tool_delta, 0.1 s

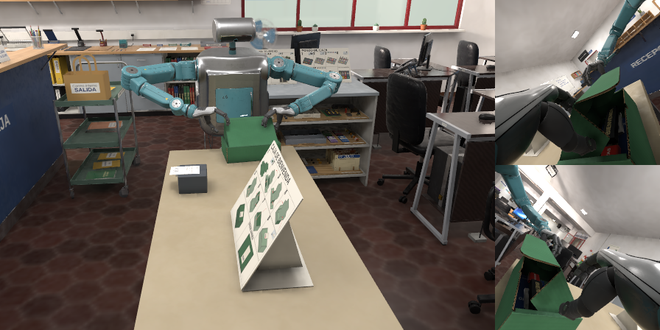R -122 566 1804, 62 78 -6, 74 -61 -27, 59, tips 15 9 125, 21 83 125, 4 84 125. L 99 588 1858, -55 78 -31, 59 62 52, 60, tips 15 -8 125, 21 -84 126, 4 -83 125. Base. Camera 715, 0 39 92, 100 0 0

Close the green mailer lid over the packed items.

R518500482507507516503t500500500i500502500m500503500 L500500501500500500498t500499500i500502500m500501500
